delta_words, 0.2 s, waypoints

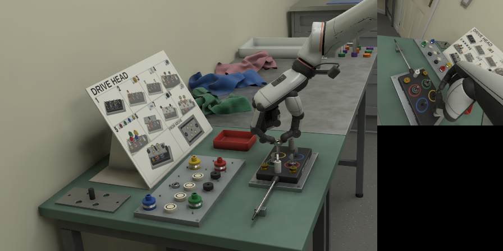R 185 532 1237, -1 100 0, -100 -1 -9, 5, tips 24 46 155, 26 82 157, 9 64 90, -15 61 80, -32 59 73. Base. Camera 599, -3 35 94, 100 9 0

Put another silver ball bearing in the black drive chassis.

R down 6 near 1 tipaway 0 close 5t500506498i501495497m500500500r500500500l501500500 B500500500
